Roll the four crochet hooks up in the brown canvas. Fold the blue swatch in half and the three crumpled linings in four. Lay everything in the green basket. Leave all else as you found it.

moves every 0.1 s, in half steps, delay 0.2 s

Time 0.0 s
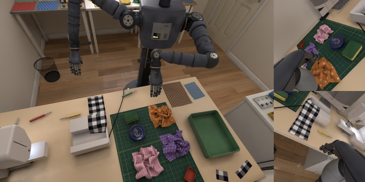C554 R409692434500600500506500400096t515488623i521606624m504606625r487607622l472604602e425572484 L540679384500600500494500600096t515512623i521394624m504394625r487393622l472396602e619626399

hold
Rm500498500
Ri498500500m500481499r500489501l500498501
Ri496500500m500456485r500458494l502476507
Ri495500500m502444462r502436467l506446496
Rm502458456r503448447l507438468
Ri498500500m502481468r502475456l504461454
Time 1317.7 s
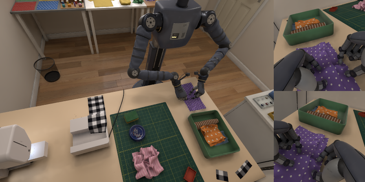C554 R618729402544589512525500403012t517527624i516566625m506543572r490541564l479539558e510676416 L636729406456589488475501597013t516473625i515433625m506456574r490460566l479461560e703662493

Lt499493499i501506500
Lt499492499i501506500
L500506500i501507500
Lt499494499i501508499
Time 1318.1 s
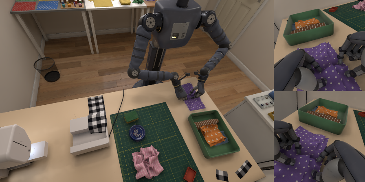C554 R618729402544589512525500403012t517527624i516566625m506543572r490541564l479539558e510676416 L636729406456589488475501597008t516470625i515437626m506456574r490460566l479461560e703662493

Lt499495500i501508499
Li501507499
Lt499496500i501506499
Lt499494500i501506499
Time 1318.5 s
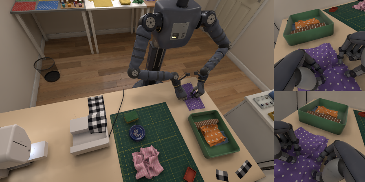C554 R618729402544589512526500403012t517527624i516566625m506543572r490541564l479539558e510676416 L636729406456589488475501597000t516463625i516444626m506456574r490460566l479461560e703662493

Lt499493499
L502506499t499497499i501506498
L502506499t499494498
Lt500489496i501510497m500500498r500500498l500500499
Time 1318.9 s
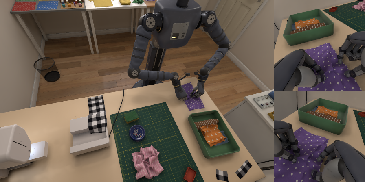C554 R618729402544589512526500403012t517527624i516566625m506543572r490541564l479539558e510676416 L636728406456589488475501597000t516461626i517446626m506456574r490460566l479461560e703662493

Lt500484495i502514495m500500497r500500497l501500497
Lm500500497
Lm500500497r500500497
Lm500500497r500500497l501500498
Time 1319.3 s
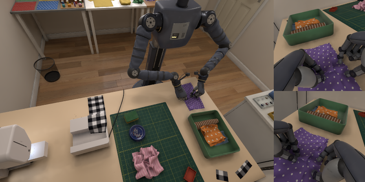C554 R618729402544589512526500403012t517527624i516566625m506543572r490541564l479539558e510676416 L636729406456589488475501597000t516461626i517447626m506456572r490460564l479461558e703662493

Lm500500497l500500498
Lm500500497r500500497l500500498
L500506500t499484494m500500497r500500497l500500498
Lm500500497l500499498
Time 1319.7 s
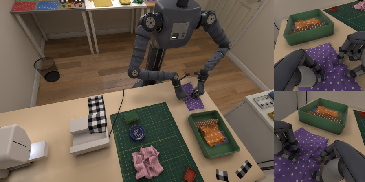C554 R618729402544589512526500403012t517527624i516566625m506543572r490541564l479539558e510676416 L636729406456589488475501597000t517461626i517447626m506456569r490460561l479460555e703662493

Lm500500497r500499497l500499498
Lm500500497l500499498
Lm500499498
Lm500499498r499499499l500499499
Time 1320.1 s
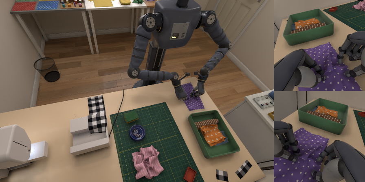C554 R618729402544589512526500403012t517527624i516566625m506543572r490541564l479539558e510676416 L636729406456589488475501597000t517460625i517448626m506456564r490459558l479459552e703662493

Ll500499499
Lr499499499
L502506499r500498499
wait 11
L502500499t499483494i502516494
L502496499t500480492i503519492
L499494498t500482493i502517493
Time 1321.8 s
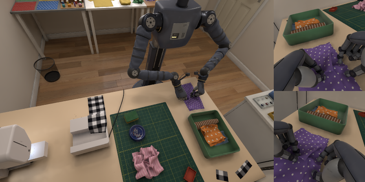C554 R618729402544589512526500403012t517527624i516566625m506543572r490541564l479539558e510676416 L636729406456589488475501597000t517460625i518448626m506455562r490457556l478458551e703662493

L497494499t499487496i501511496
L496494500t500489496i502511496
L494494497i502510497
L491494496m500500501
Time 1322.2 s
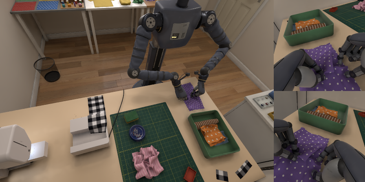C554 R618729402544589512526500403012t517527624i516566625m506543572r490541564l479539558e510676416 L636727406457589488475501597000t516459625i517447626m506455562r490457556l478458551e703662492

L488496495
L487498496
L487500496r500500501
L487502498
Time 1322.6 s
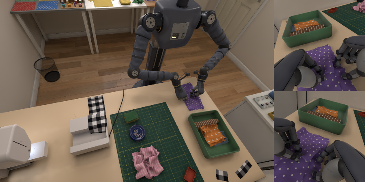C554 R618729402544589512526500403012t517527624i516566625m506543572r490541564l479539558e510676416 L633726405457589488475501597000t516460625i517448626m506455563r490457556l478458551e702663491

L489502497
L494502497
L496502497
hold
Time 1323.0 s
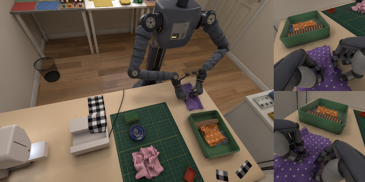C554 R618729402544589512526500403012t517527624i516566625m506543572r490541564l479539558e510676416 L631726405457589488475501597000t516460625i517447626m506455563r490457557l478458551e701665490

hold
L500500500
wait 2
Lt500489497
Lt500488496i501511496
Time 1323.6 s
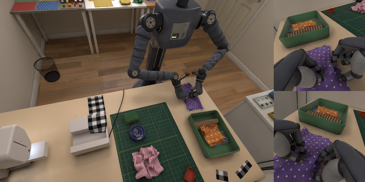C554 R618729402544589512526500403012t517527624i516566625m506543572r490541564l479539558e510676416 L631727405457589488475501597000t516460625i517447626m506455563r490457557l478458551e701665490

Lt500489497i501510497
Lt500491497i501509497l500500501
Lt500502499i500500499m500501504r500502502l501501503
Lt499515500i499486500m500500506r500501503
Lt500521500i499479500m500501510r500501505l501502506
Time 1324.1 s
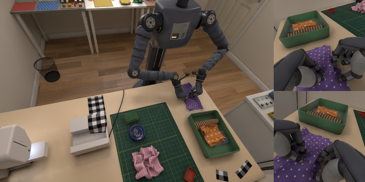C554 R618729402544589512526500403012t517527624i516566625m506543572r490541564l479539558e510676416 L631727405457589488475501597000t516459625i516446626m506456564r490457557l478459552e701665490

Lt500520499i499480499r500501504l500501503
Lt500511499i499490499m500501504
Lm500500501r500500502l500500502
Lr500500502
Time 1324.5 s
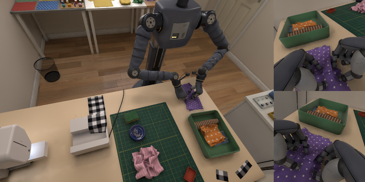C554 R618729402544589512526500403012t517527624i516566625m506543572r490541564l479539558e510676416 L631727405457589488475501597024t515480624i515426625m506457574r490459562l478460556e701665490

Lr500500502
Lr500500502l500500501
Lr500500502l500500501
hold
Lr500501501
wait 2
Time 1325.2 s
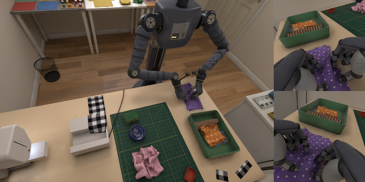C554 R618729402544589512526500403012t517527624i516566625m506543572r490541564l479539558e510676416 L631727405457589488475501597025t515481624i515426625m506457574r490460566l478460559e701665490

L502496499
L504492500
L507486501
L511484503
L513480504
L516480505
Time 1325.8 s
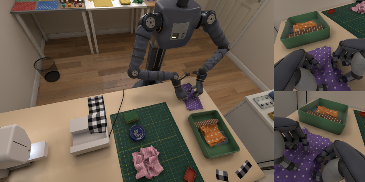C554 R618729402544589512526500403012t517527624i516566625m506543572r490541564l479539558e510676416 L632724405457589488474501597025t515481624i515426625m506457574r490460566l478460559e702663491

L522486504501500497500
L525492505502500495500
L528496506503500492500
L526496507501500493500
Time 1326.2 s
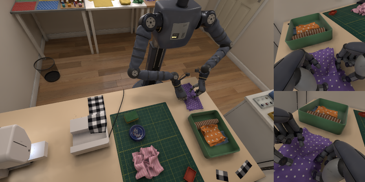C554 R618729402544589512526500403012t517527624i516566625m506543572r490541564l479539558e510676416 L635721406457590488474501597025t515481624i515426625m506457574r490460566l478460559e704660492

L526496507501500493500
L527498509502500495500
L526498507503500494500
L526500507502500495500
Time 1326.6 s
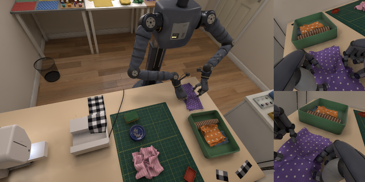C554 R618729402544589512526500403012t517527624i516566625m506543572r490541564l479539558e510676416 L642720408463592489474501597025t515481624i515426625m506457574r490460566l478460559e707656494

L522500504502500495500
L520500503
L513500502501500497500e508486498
L508502503e506490499
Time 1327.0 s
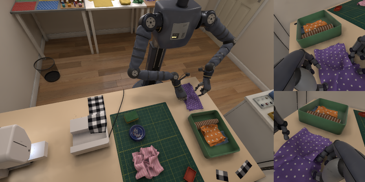C554 R618729402544589512526500403012t517527624i516566625m506543572r490541564l479539558e510676416 L647720409467594490474501597025t515481624i515426625m506457574r490460566l478460559e709653496

hold
hold
hold
L499504498
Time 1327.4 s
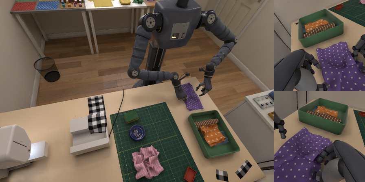C554 R618729402544589512526500403012t517527624i516566625m506543572r490541564l479539558e510676416 L649720409467594490474501597025t515481624i515426625m506457574r490460566l478460559e710651496

L497508499
L495514498
L494518497
L492518497
L492518497
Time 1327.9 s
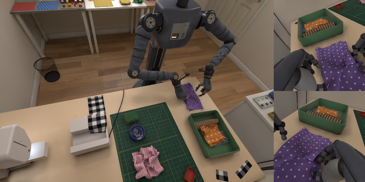C554 R618729402544589512526500403012t517527624i516566625m506543572r490541564l479539558e510676416 L648722409467594490474501597025t515481624i515426625m506457574r490460566l478460559e709653495

L495516498
L497510499
hold
L500502500
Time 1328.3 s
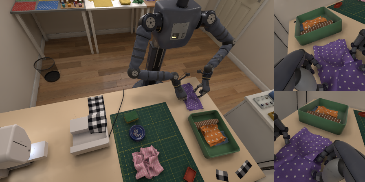C554 R618729402544589512526500403012t517527624i516566625m506543572r490541564l479539558e510676416 L646725409467594490474501597025t515481624i515426625m506457574r490460566l478460559e707656495

hold
hold
L499502498
L499510498
L502516499
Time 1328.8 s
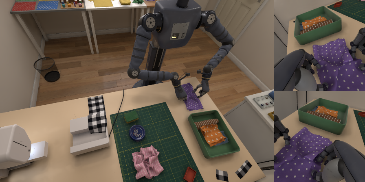C554 R618729402544589512526500403012t517527624i516566625m506543572r490541564l479539558e510676416 L646726409467594490474501597025t515481624i515426625m506457574r490460566l478460559e707656495

hold
L502500499
L500500500
L499504498
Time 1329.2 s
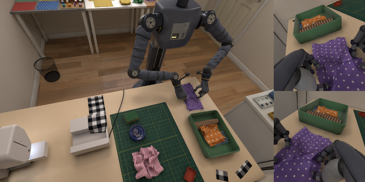C554 R618729402544589512526500403012t517527624i516566625m506543572r490541564l479539558e510676416 L646728409467594490474501597025t515481624i515426625m506457574r490460566l478460559e707657495

hold
hold
Lt499499501
hold
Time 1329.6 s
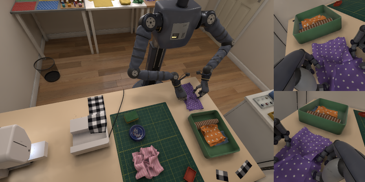C554 R618729402544589512526500403012t517527624i516566625m506543572r490541564l479539558e510676416 L646728409467594490474501597025t515481624i515426625m506457574r490460566l478460559e706657495

hold
hold
L500502500
L500504500t500501499
L499506498
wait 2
L500506500
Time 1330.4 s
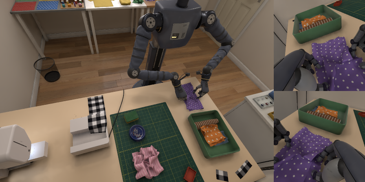C554 R618729402544589512526500403012t517527624i516566625m506543572r490541564l479539558e510676416 L646729409467594490474501597025t515481624i515426625m506457574r490460566l478460559e706657495

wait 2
Lt500500501
Rt499504500i500497500 Lt500496500i500505500
Rt499508499i500493499m500501498r500500498l500500499
R499508498t499510498i501491498m501500497r500500497l501500498 L497506499t500496500
Rt499510498i501492498 L499506498t499496500i500505500
Rt499508498i501494499m500500497r500500497l501501498 Li500505500
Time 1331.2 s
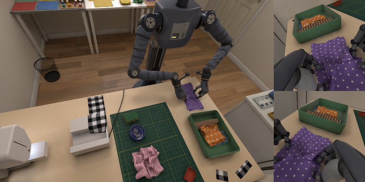C554 R618729402544589512526500403005t517532623i516561624m506544571r490541563l479539557e510676416 L646729409467594491475501597020t516478624i515430625m506457574r490460566l478460559e706658494

Rm500500497r499500497l500501498 Lt499496500i500505500
R499506498t498504499i500497500m500500497l500500498 Li500505500
R499508498t498504499i500497499m500500497r500501497l500500498 Lt499496500i500505500
Rt498504499i500497499m500500497l500501498 Lt499496500i501505500
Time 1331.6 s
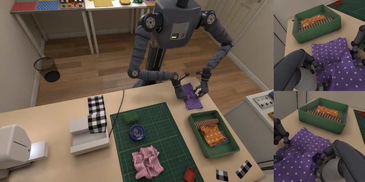C554 R618729402544589512526500403000t518538622i517555623m507543567r490541560l479540554e511676416 L646729409467594491475501597016t516476624i515435625m506457574r490460566l478460559e706658494

R499508498t498505499i500497499r500501498l500501498 Lt499495500i501506500
Rm500501498r500501498l500501498 Lt499495500i501506500
Lt499495500i501506500
Ri500497499 Lt499495500i501506500
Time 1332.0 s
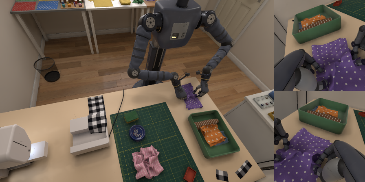C554 R618729402544589512526500403000t518539622i517554623m507543564r490542557l478541552e511676416 L646729409467594490475501597010t516473625i516440626m506457574r490460566l478460559e706658494

Rm500501499r499501499 Lt498494500i500506500
L502508499t498493500i500507499
Rt499505499i501496499 Lt499498499i501508498
L502508499t499496499i501504499
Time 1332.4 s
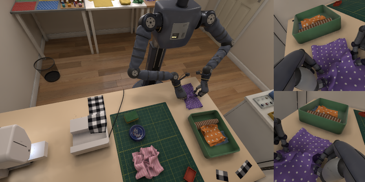C554 R618729402544589512526500403000t518539622i517554623m507545563r490543556l478541551e511676416 L646728409467594490475501597003t517469625i516447626m506457574r490460566l478460559e706658495

Lt499492498i501507498m500500499r500500499
Lt499487497i502510497m500500497r500500497l501500498
Lt499486496i502511496
Ri500495499 Lt499486496i502512495m500500497r500500497l501500497
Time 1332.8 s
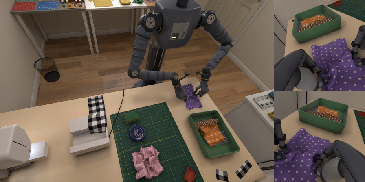C554 R618729402544589512526500403000t518539623i517554623m507545563r490543556l478541551e511676416 L646729409467594490475501597000t517467625i517450625m506457573r490460566l478460559e706658495

Lt499485496i501512495m500500497r500500497
Rt498506498 Lm500500497r500500497l500500498
Ri501495498 Lm500500497r500500497l500500498
R499508498 Lm500500497r500500497l500500498
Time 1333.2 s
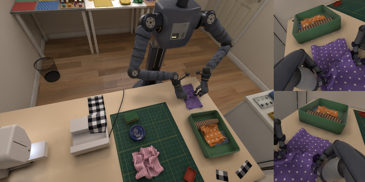C554 R618729402544589512526500403000t518539623i517554624m507545562r490543556l478541551e511676416 L646729409467594490475501597000t517466625i517451625m506457569r490460562l479460556e706658495

Lm500500497l500499498
Lm500500497r500499497l500499498
L502506499l500499498
R501510497 Lm500499498l500499498
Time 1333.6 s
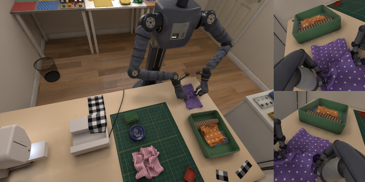C554 R618729402544589512526500403000t518539623i517554623m507545563r490543556l478541551e511676416 L646729409467594490475501597000t517466625i517451625m506456565r490460558l479460553e706658495

Lr499499499
Ll500499499
R499508498 Lm500499499r499498499
hold
L502508499
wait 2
L502506499r500499500
R501510497
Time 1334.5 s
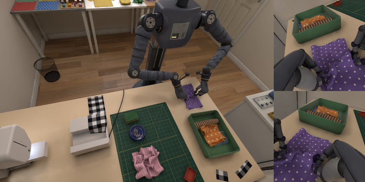C554 R619729402544589512526500403000t518539623i517554623m507545563r490543556l478541551e511677416 L646729409467594490475501597000t517466625i517450625m506455563r490457556l478458551e706658495

hold
R499508498
hold
L502508499
hold
hold
L502506499
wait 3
Rt499512496i502490496m500500501 Lt500480493i503518492m500500501
Rt500516494i503486494 Lt500477491i504522489
Lt500476491
hold
R501506497m500500499 L502504499m500500499
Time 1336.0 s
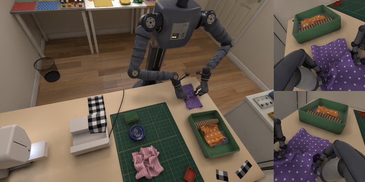C554 R618729402544589512526500403000t518540623i519554624m507545563r490543556l478541551e511677416 L646729409467594490474501597000t517465625i518451625m506455563r490457556l478458551e706658495

R501502497i500485494 L502502499
R501496497t499516494 L501496497i504523489
R499490498i500485493 L502490499
R500484500t498514495i499487495 L500484500
R500480500t497508497i498493497 L500480500t501476491
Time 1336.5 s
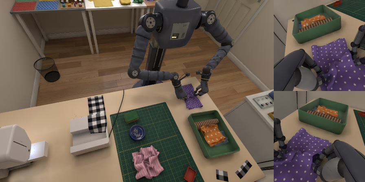C554 R619729402543589512525500403000t519540623i520554624m507545562r490543556l478541551e511676416 L646728409467594490474501597000t517465625i517451625m506455563r490457556l478458551e707657495

R500478500t497506498i498495498 L500480500
R500480500i500494498 L500482500
R500482500 L500484500
R500486500 L500486500
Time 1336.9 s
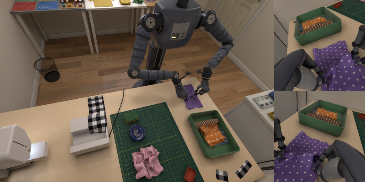C554 R618725402543589512525500403000t516540623i517554624m507545562r490543556l478541551e510675415 L646724409467594490474501597000t517465625i517451625m506455562r490457556l478458551e708655495

R500490500 L498488501
R500492500 L498492501
hold
hold
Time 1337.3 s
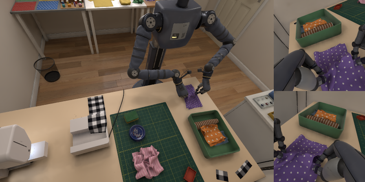C554 R619722402543589512525500403000t516539623i516554624m507545562r490543556l478541551e510675414 L646721409467594490474501597000t517465625i517451625m506455562r490457556l478458551e708654495

hold
Rt499503499i500498499m500500501r500500501
Rt499489501i499512501m500499505r500499504l500499501
Rt499473502i499527502m500499509r500498508l501498506
Rt499468501i498531501m500499506r500499506l501498505
Ri499522500
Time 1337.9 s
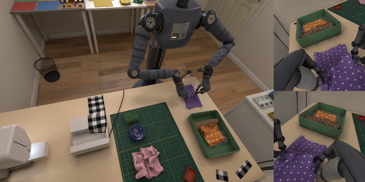C554 R618722402543589512525500403000t516538623i516555624m507545564r490542557l478541551e510675414 L646721409467594490474501597000t517465625i517451625m506455562r490457556l478458551e708654495

Ri500510499m499500504r500500502l500500502
Rr500500502
Rl500500502
Rr500500502
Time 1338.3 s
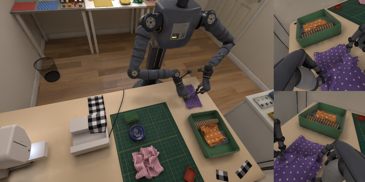C554 R618722402543589512525500403043t515507624i515586625m506544572r490541564l478539557e510675414 L646721409467594490474501597000t517465625i517451625m506455562r490457556l478458551e708654495

Rr500499501l501500502
hold
hold
hold
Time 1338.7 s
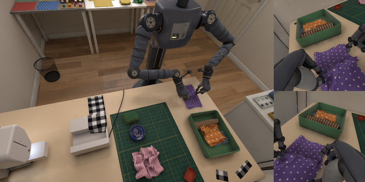C554 R618722402543589512525500403044t515506624i515587625m506544574r490540566l479539559e510675414 L646721409467594490474501597000t517465625i517451625m506455562r490457556l478458551e708654495

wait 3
L502500499499500503500
L501498497
L501498497500500504500
L501498497498500505500
L502500499498500505500
